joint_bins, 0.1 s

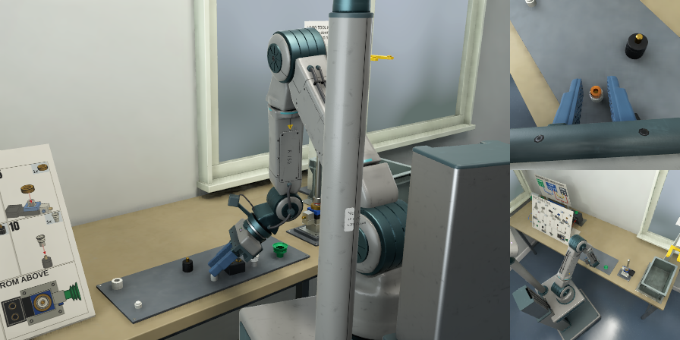R joints -14 37 -9 135 99 50 13, 431 200 34, 13 72 -68, 98 -18 0, 27. Torso joints 499. Base. Camera -665 463 610, 91 -30 -29, -31 -95 1

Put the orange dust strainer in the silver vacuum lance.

128 128 128 127 127 128 128 49 128 128 128 128
